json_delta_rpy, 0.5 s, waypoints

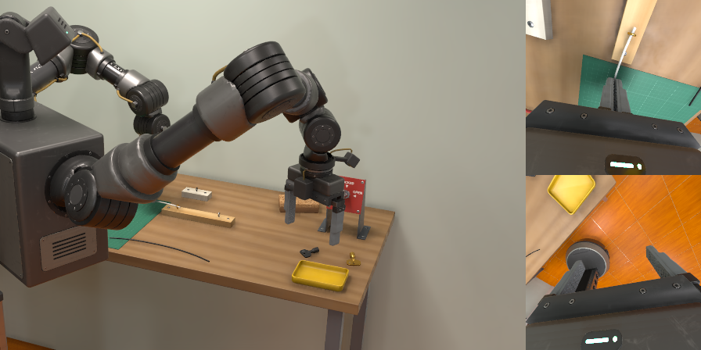R 438 -436 216, 0 0 -100, 0 -100 0, 110. L 504 197 38, -1 0 -100, -86 -51 0, 3. Base. Camera -546 -1274 860, 65 65 -38, 72 -69 5

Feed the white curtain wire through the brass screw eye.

{"right": {"position": {"x": 0.1, "y": -0.4, "z": -1.0}}, "left": {"position": {"x": 19.2, "y": -43.5, "z": -2.0}, "rotation": {"roll": -0.1, "pitch": -0.4, "yaw": -0.6}, "grip": 0.00}}
